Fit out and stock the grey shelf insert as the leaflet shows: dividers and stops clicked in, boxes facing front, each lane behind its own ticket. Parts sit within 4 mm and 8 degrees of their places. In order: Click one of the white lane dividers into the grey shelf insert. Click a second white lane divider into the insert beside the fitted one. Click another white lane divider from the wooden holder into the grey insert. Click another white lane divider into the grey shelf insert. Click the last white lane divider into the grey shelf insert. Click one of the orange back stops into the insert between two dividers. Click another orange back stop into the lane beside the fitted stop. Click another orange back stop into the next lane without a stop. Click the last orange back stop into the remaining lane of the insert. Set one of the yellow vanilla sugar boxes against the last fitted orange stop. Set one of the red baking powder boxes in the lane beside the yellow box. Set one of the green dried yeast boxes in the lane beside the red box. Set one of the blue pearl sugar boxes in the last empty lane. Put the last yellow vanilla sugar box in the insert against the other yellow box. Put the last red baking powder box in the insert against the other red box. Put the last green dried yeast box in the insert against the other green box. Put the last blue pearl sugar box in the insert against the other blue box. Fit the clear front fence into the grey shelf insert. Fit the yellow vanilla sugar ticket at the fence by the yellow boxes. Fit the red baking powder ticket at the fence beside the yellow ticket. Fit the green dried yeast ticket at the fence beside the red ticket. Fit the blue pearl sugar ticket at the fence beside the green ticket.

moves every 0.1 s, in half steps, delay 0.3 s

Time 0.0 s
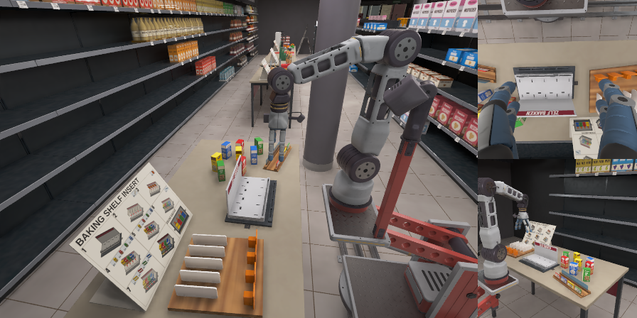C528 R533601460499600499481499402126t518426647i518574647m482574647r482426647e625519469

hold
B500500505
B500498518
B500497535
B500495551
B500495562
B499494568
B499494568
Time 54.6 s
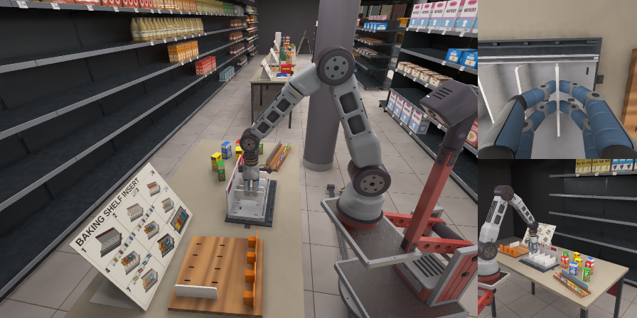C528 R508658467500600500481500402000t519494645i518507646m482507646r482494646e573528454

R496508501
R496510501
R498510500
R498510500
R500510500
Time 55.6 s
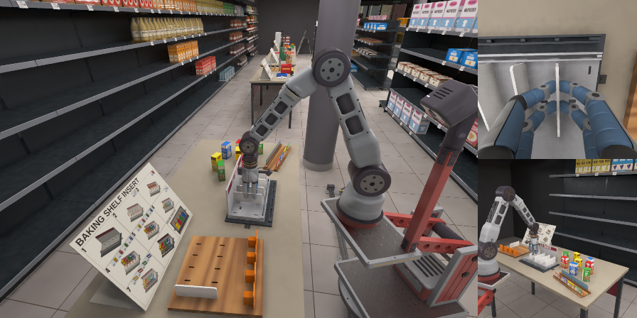C528 R507661467499600500481499402000t519494645i518507646m482507646r482494645e570529455

R500526500
R498500500
R500500500
hold
hold
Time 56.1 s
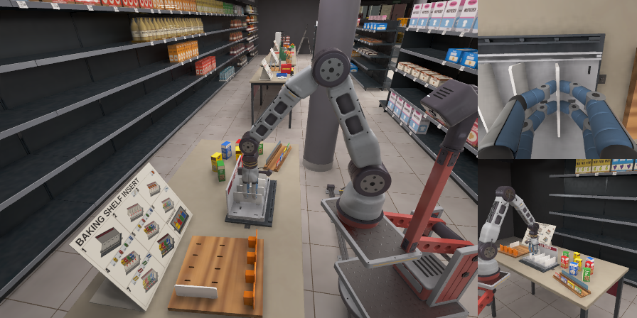C528 R507661467499600499482499402000t519495645i518507645m482507645r482494645e570529455

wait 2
R502496500
R504490499
R504490499
hold
R500498500
hold
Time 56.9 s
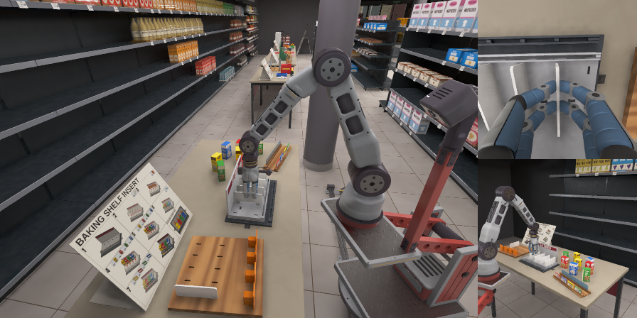C528 R507660467499600499481499402000t519494645i518507645m482507645r482494645e571529455

hold
R498500500
R498500500496500501500
R498504500
R500508500
R500510500
R500510500
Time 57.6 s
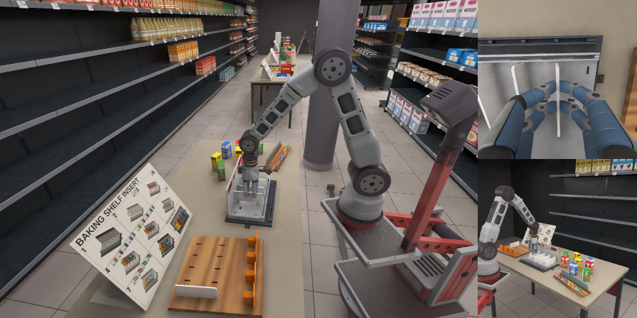C528 R507659467499600498482498402000t519494645i518507645m482507645r482494645e572529455

R500512500
R500512500
R500510500
R500508500
R500508500
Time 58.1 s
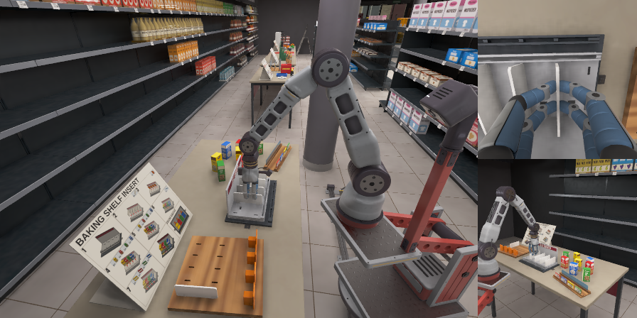C528 R507662467499600497481497402000t519494645i518507645m482507645r482494645e570530456

R500512500
R500514500
R500516500
R500512500
R500506500
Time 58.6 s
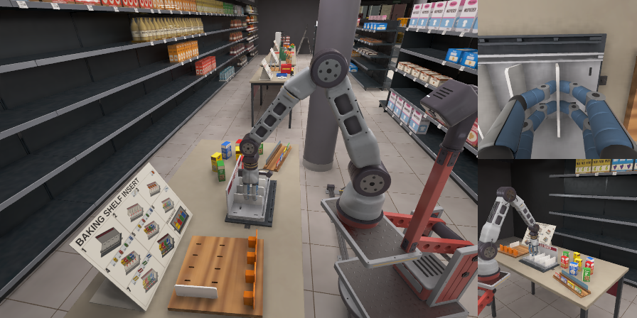C528 R507663467499600497482497402000t519495645i518507645m482507645r482494645e569530456

R500502500
R500498500
R500494500
hold
R500494500
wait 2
R500496500t500522487i500467479m500468479r500531479
Rt500507497i500489496m500489496r500510496
Rt500499500i500500501m500500501r500501500
Ri500501500m500501500r500500499
R500496500t500500499r500500499
R500490500t500500499i500500499m500500499
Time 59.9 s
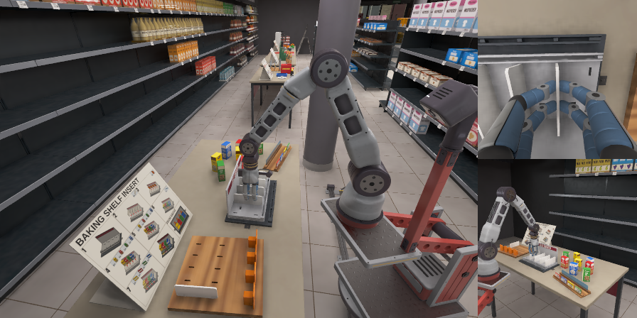C528 R507663466499600497481497402000t519493646i518508646m482508646r482493646e569530456

R498470500t500498500i500502499m500502499r500498500
R497452492t500492500i500507499m500507499r500492500
R487448465t500488501i500511500m500511500r500487500
R474456437t500489500i500510500m500511500
R463474414502498500500t500494501m500507501
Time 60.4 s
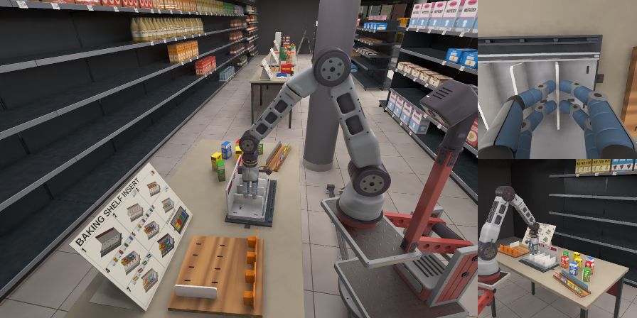C528 R507658466499600497481497402004t519490646i518511646m482510646r482491646e571529455

R459492402i500503500
R458502396500498500500
R458502396500496500500
R458500396
R458502396
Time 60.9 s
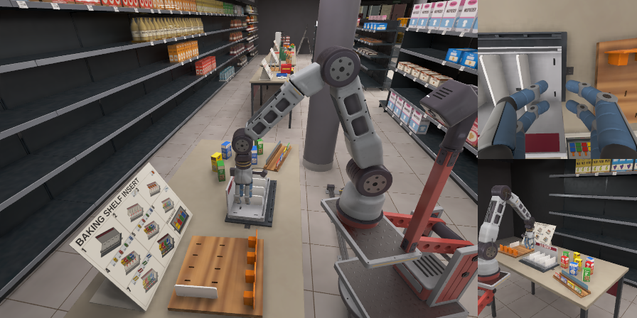C528 R499651447499600498482498402027t519478647i518521646m482522647r482478646e573528448

R456502397500498500500
R456502397500496500500
R458502396
R458502396498496500500
R456502397
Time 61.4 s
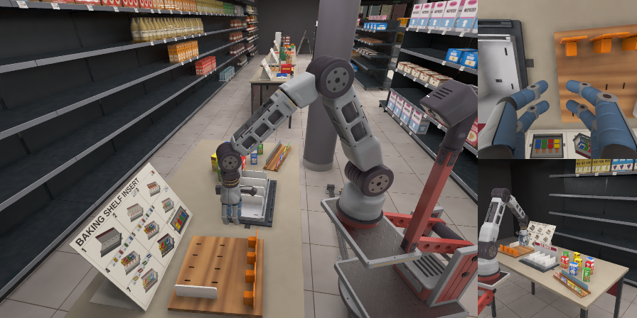C528 R488651419500600499485499401027t519478647i518522646m482522647r482478646e564533436

R456500397500496500500
R458500396
R459502398500498502500
R461502404500498502500
R464502410
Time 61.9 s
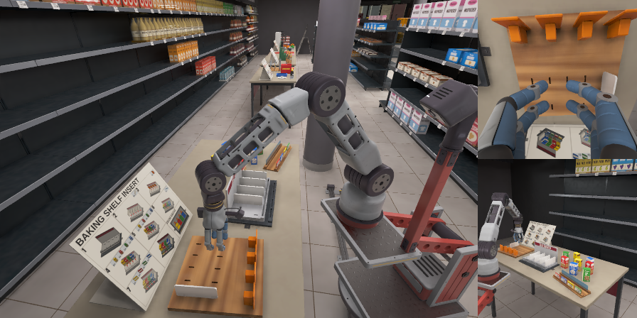C528 R477651391500600499488499401027t519478647i518522646m482522647r482478646e554541423

R468508421500498500500
R473518435
R482530458
R491534477
R495524491
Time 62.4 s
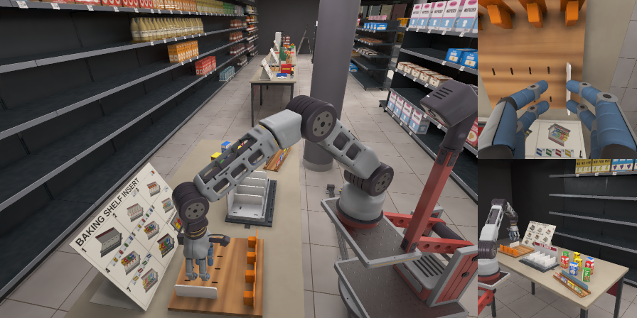C528 R468652368500600500490500401027t519478647i518522646m482522647r482478646e546554409

hold
hold
hold
R502520502498498500500t500503500i500499501m500498500r500501501
R502540500t500506500i500496501m500495500r500504501
R502544500m500495500
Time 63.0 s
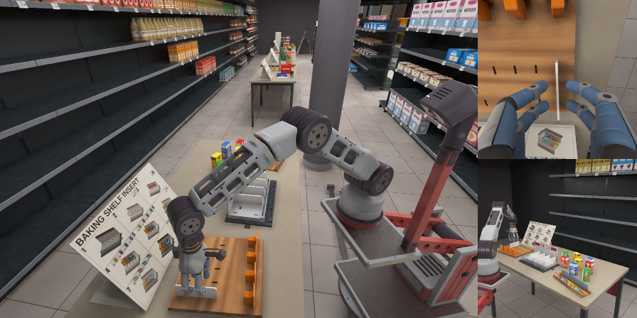C528 R466658363500600500490500400027t519478647i518522646m482522647r482478646e542560405

R502534500t500506500i500494500m500495500r500506500
Rt500506500i500494500m500494500r500506500
Rt500506500i500494500m500495500r500506500
Rt500506500i500494500m500494500r500506500
Rt500506500i500494500m500494500r500506500
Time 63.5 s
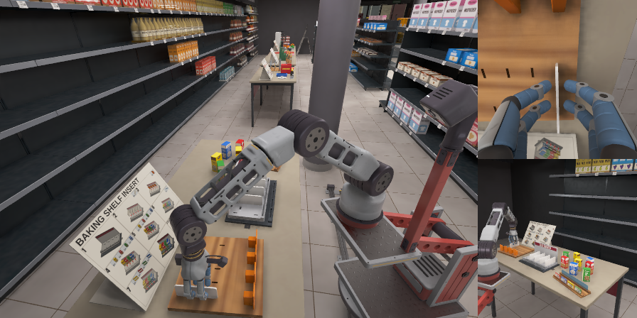C528 R466665363500600499491499400017t519485647i518518647m482517647r482482647e541562404

Rt500506500i500494500m500494500r500506500
Rt500501499i500494499m500494499r500507499
Rt499508496i500489495m500490495r500510495
R500498500t499520488i500472483m500473484r500526484
R500478500t500531479i500460469m500460470r500539470
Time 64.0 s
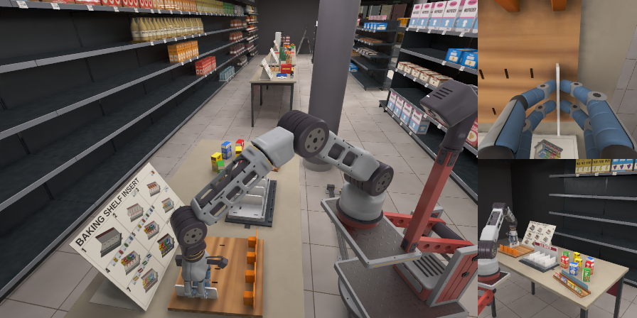C528 R466666363500600499491499400002t519493647i518510647m482510647r482490647e541563404

R500452500t500533476i500457465m500458466r500542466
R500424500t500532477i500457466m500458467r500541467
R502408502t500531478r500540468
R506394503
R510388503
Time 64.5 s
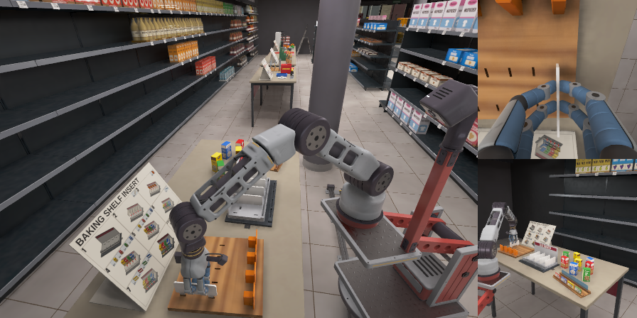C528 R466661363500600499491499400000t519495646i518508646m482507646r482494645e542561405

R521388505500502500500
R534394510
R559422519502502498500
R582454530502502498500
R591486549500502500500
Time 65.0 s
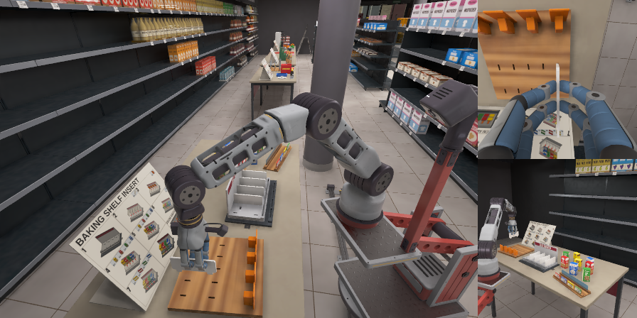C528 R469634364499600499490499400000t519495646i518508646m482507646r482494645e550551409

R587506565500502500500
R577518581500504498500
R568520590
R559520597502502500500
R553520598502502500500
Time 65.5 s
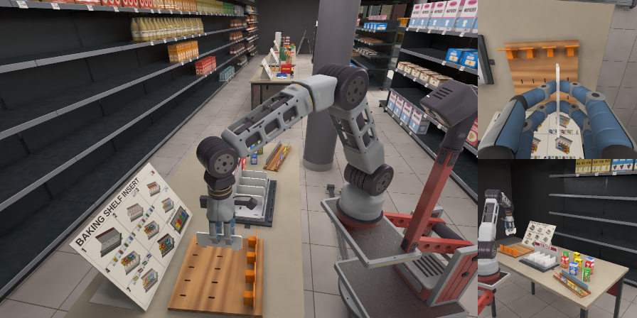C528 R489623374499600499489499401000t519495646i518508646m482507646r482494645e568534419

R549520601
R546520605500504498500
R540520606
R534520607502504500500
R524520608
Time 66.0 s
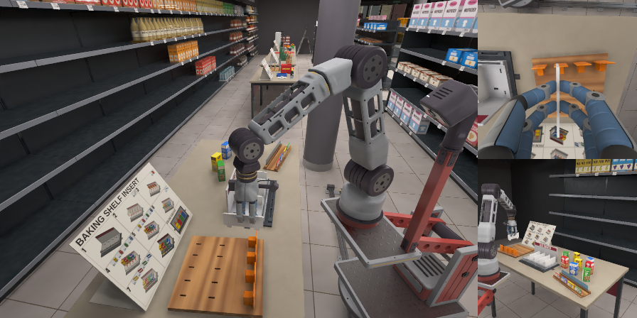C528 R504629400499600499486499401000t519495646i518508646m482507646r482494645e583525432

R512520611502502500500
R494520610502502500500
R477524604502502500500
R469542585502502500500
R472562564
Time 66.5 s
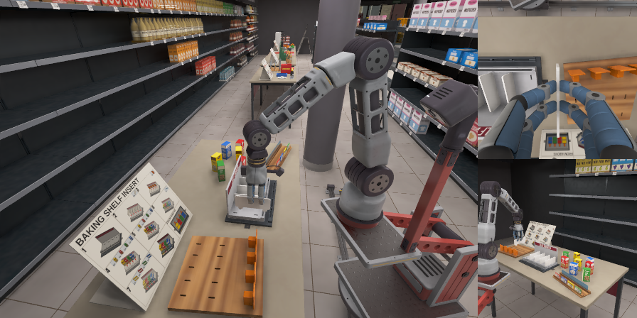C528 R511635428500600499483499401000t519495646i518508646m482507646r482494645e590522442

R481570541500502500500i500457465r500540469
R489570524
R495562511
R497550504502500502500
R500528500
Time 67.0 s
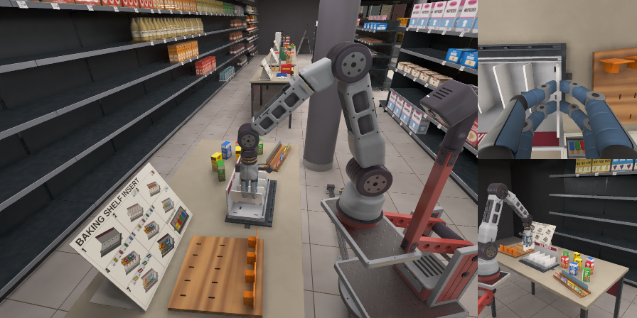C528 R505647449500600499482499402000t519495646i518508646m482507646r482494645e579525447

hold
hold
hold
R498500500
R498504500498498500500
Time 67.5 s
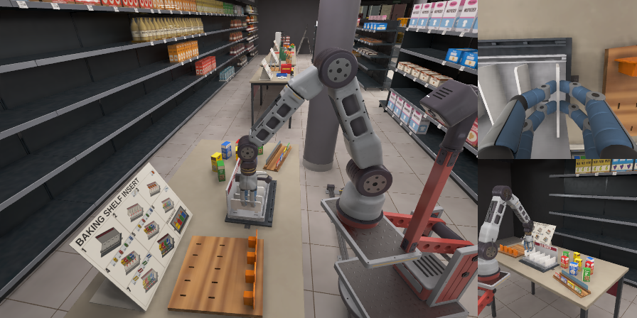C528 R505658450500600500481500402000t519495646i518508646m482507646r482494645e571528448

R496508501496496501500
R496510502496496501500
R498512500
R500512500498500498500
R500512500
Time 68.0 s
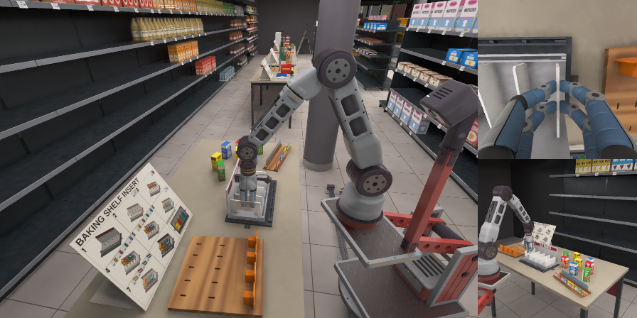C528 R504659450499600498483498402000t519495646i518508646m482507646r482494645e571529448

R500510500
R500510500
R500512500
R500512500
R500508500r499540470
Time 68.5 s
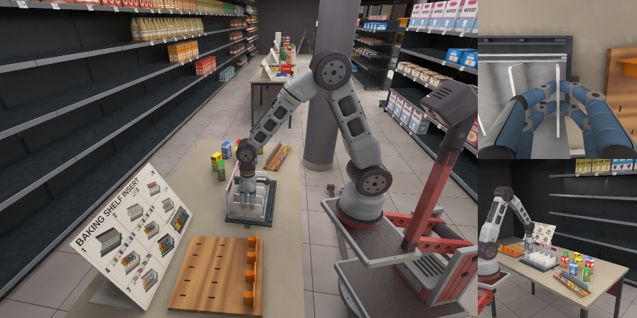C528 R504662450500600497483497401000t519495646i518508646m482507646r482494645e568530449

R498510500
R498514500
R498516500
R498516500
R498512500i500457466r500541467
R498506500
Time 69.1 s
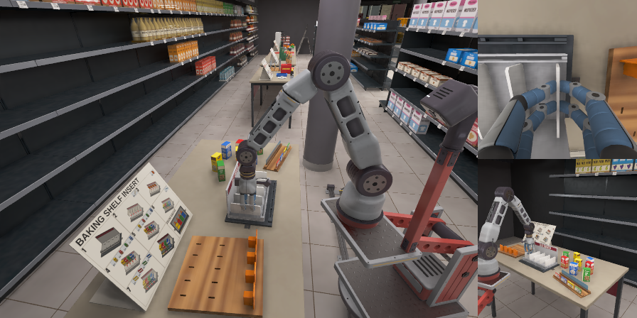C528 R504663450500600497483497401000t519495646i518508646m482507645r482494645e567531449

R498502500
R498498500
R498494500
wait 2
R498496500t500520488i500471482m500472483r500528483
R498498500t500504498i500494498m500495498r500505498
Rt500499500i500500501m500500501r500500501
Ri500501500m500501500r500499500
R498496500t500500499
R498490500t500500499i500500499m500500499r500500499
R500470500t500497499i500503499m500503499r500497499
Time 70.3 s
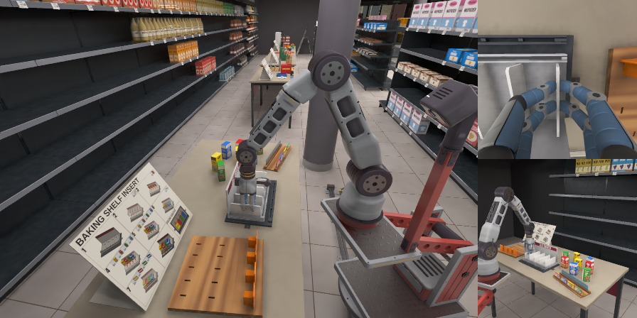C528 R504663450500600497483497401001t519493646i518510647m482509647r482492647e567530449

R502452498500502500500t500491500i500507499m500508499r500492499
R502448488500514500500t500487501i500511500m500512500r500488500
R503458477500526500500m500510501r500489501
R506474469502534498500
R506488465502536498500r500497501
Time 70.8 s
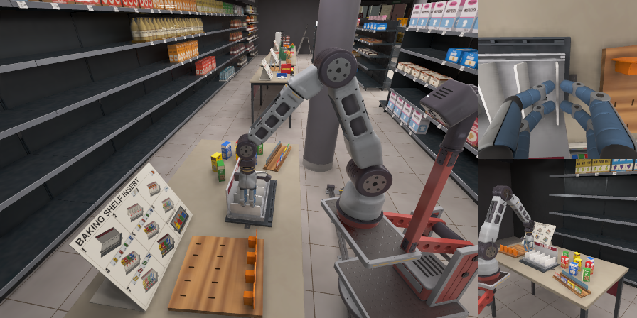C528 R504656450500600497482497402012t519486646i518514646m482514645r482487645e571528448

R505498463500538498500
R506500465500538500500
R506500465500538500500
R506500465500538500500
R506500467500538498500
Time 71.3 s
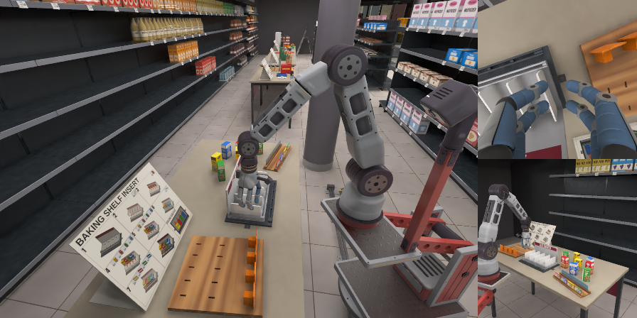C528 R505651441500600498452498413027t519478646i518522647m482522646r482478647e576526445

R504500469500538498500
R504500469500538500500
R506500469500538500500
R506500467500538500500
R504500467500538500500
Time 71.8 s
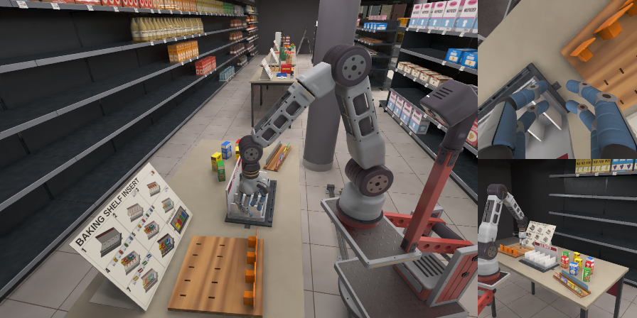C528 R507651432500600498424499435027t519478646i518522647m482522646r482478647e577526442

R504500467502538500500
R504500467502538498500
R506500467500536498500
R506500467500536500500
R506500467500536500500
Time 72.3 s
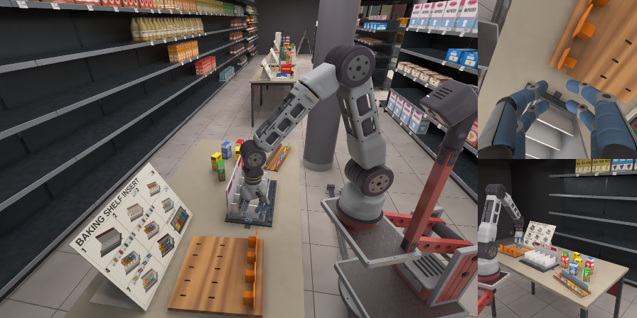C528 R508651424500600499406499465027t519478646i518522647m482522646r482478647e578526439

R506500467500534500500
R504502469500528500500
R504504471500524500500
R503512477500518500500
R504514481500514500500
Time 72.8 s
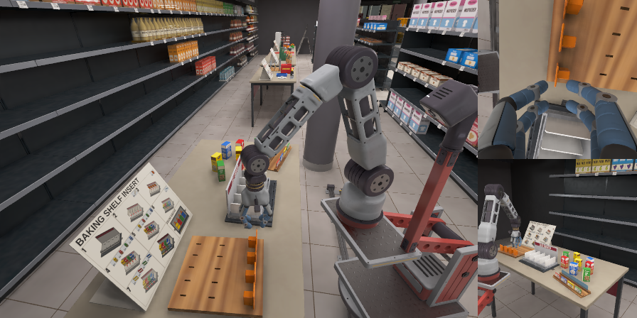C528 R510651415500600499400500496027t519478646i518522647m482522646r482478647e578526435

R501512490
hold
R500500500
hold
R500504500t500502500i500498500m500499500r500502500
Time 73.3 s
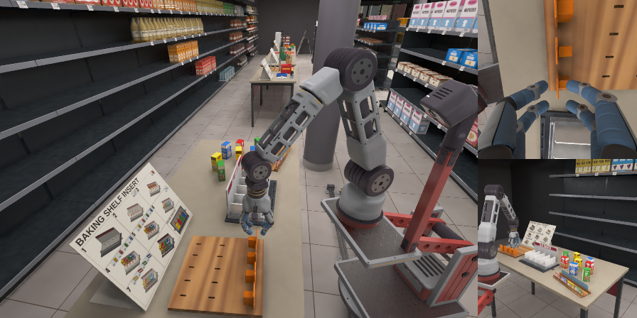C528 R510653410500600499400500509027t519478646i518522647m482522646r482478647e576527433

R500522500t500505500i500495500m500495500r500505500
R500540500500502502500r500505500
R500542500t500505500i500495500m500495500r500506500
R500530500t500505500i500495500m500495500r500506500
R500516500t500505500i500495500m500495500r500506500
R500504500t500505500i500495500m500495500r500506500
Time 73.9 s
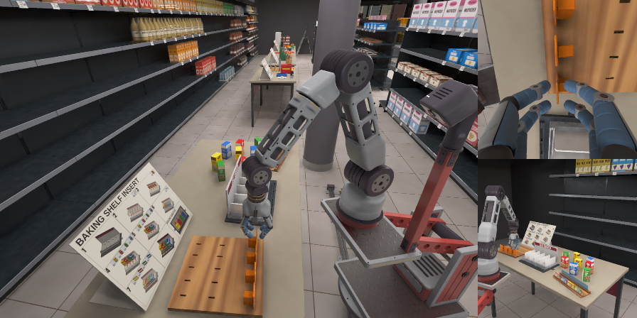C528 R510659410499600499400499510019t519483646i518518647m482518646r482482647e574528432

Rt500505500i500495500m500495500r500506500
Rt500505500i500495500m500495500r500506500
Rt500505500i500495500m500495500r500506500
Rt500502500i500494500m500495500
Rt500506497i500489495m500490495r500511495
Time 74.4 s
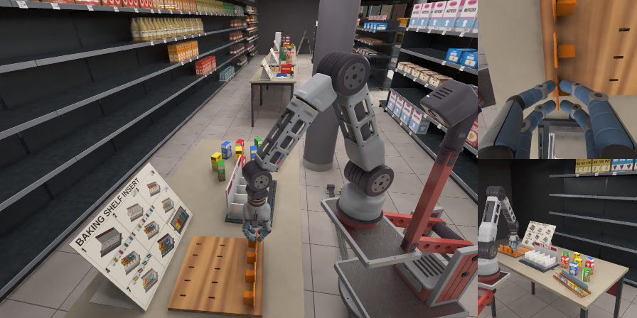C528 R510662410499600499400499510004t519491647i518511647m482511647r482491647e571530431

R500498500t500519489i500472483m500473483r500528482
R500478500t500530480i500460469m500460469r500541467
R500452500t500531478i500458466m500458467r500543465
R500426502
R500408502
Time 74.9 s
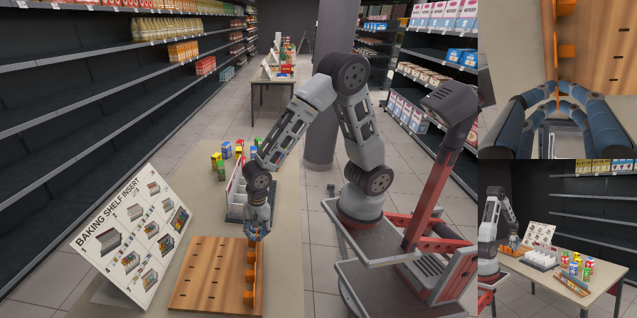C528 R510661410499600499400499510000t519493646i518507646m482508646r482494647e571530431

R505394505
R507388509
R514388514
R523394523500502498500
R544416541
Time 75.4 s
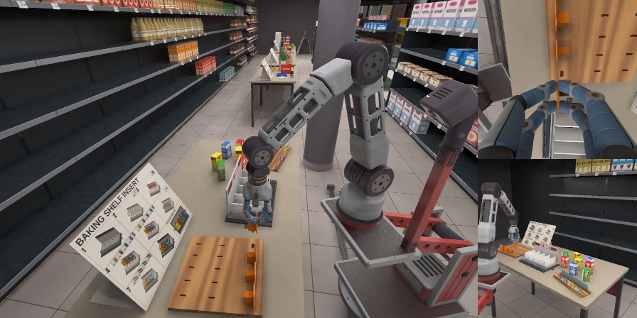C528 R511638411499600499400499510000t519494645i518507646m482507646r482494646e584524435

R558442559500502500500
R561474579502502500500
R552496594502504498500
R538506606
R525506612
